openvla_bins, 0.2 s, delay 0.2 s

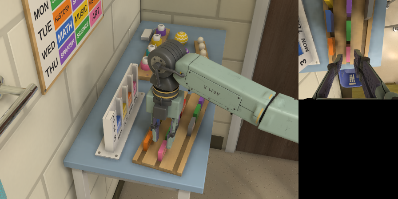R 38 99 966, -1 78 62, 94 21 -25, 29. Base. Camera 757, 1 -78 -62

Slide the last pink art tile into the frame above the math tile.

128 136 134 128 129 129 62 128 128 128
